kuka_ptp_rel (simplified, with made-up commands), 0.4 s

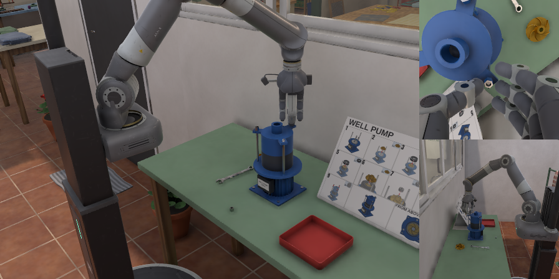R joints 31 32 10 96 -24 62 -85, 584 -222 269, -1 0 -100, 64 77 0, 16, tips 0 -20 175, 30 17 177, 0 19 178, -30 16 177. Torso joints 838. Camera -330 -1245 891, 44 78 -45, 85 -53 -8

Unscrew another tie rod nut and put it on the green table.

PTP_REL {A1 -7.51, A2 -0.24, A3 -9.85, A4 -0.01, A5 6.68, A6 -0.52, A7 40.78}
GRIP(16.8)
SET_thumb({thumb_x 0.0, thumb_y -1.6, thumb_z 1.2})
SET_index({index_x 0.0, index_y 1.1, index_z 0.6})
SET_ring({ring_x 0.0, ring_y 1.6, ring_z 0.2})
